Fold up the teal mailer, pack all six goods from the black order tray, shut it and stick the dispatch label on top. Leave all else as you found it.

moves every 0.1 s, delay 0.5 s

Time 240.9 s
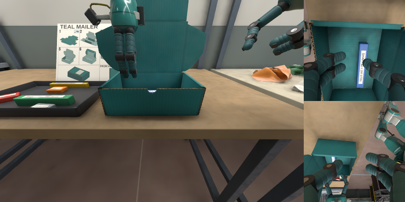C528 R558496313443581488521501402040t500471646i512528646m488528647e629468258 L475513321501600504499496600030t500524645i512477646m488477646e405458295 E500528

R500500500500500500500 L444500499499500501500t500504500i500496500m500496500e467491467
L444500498t500504500i500496500m500496500e470492466
L445500498t500504500i500495500m500496500e474492466
L446499499t500504500i500496500m500496500
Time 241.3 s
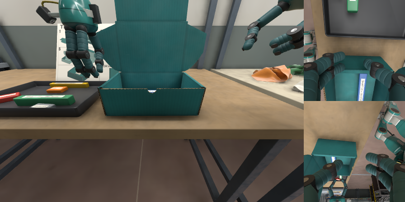C528 R558496313443581488521500402040t500471646i512528646m488528647e629469258 L451513320501600501499499600034t500526645i512475647m488475646e386457283 E500528

L448499499t500504500i500496500m500496500
L458501499500499501500i500497500
L469500499
L484500499
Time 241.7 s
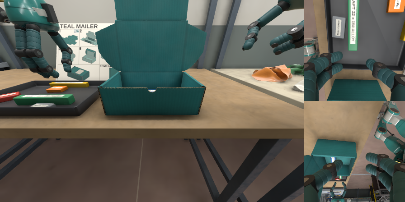C528 R558496313443581488521500402040t500471646i512528646m488528647e629468258 L427512319501600500499500600044t500531645i512470647m488470646e373452268 E500528

hold
hold
hold
L501512499t500498500i500502500m500501500
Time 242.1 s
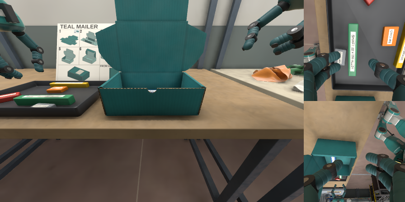C528 R558496313443581488521500402040t500471646i512528646m488528647e629468258 L410512318500600500499500600050t500534645i512467647m488467646e368450258 E500528

L502524498500499500500t500491498i500507499m500507499
L503531497500498500500t500495500i500505500m500505500
L503531497500498500500t500496500i500505500m500504500
L502527498t500494499i500505499m500505499
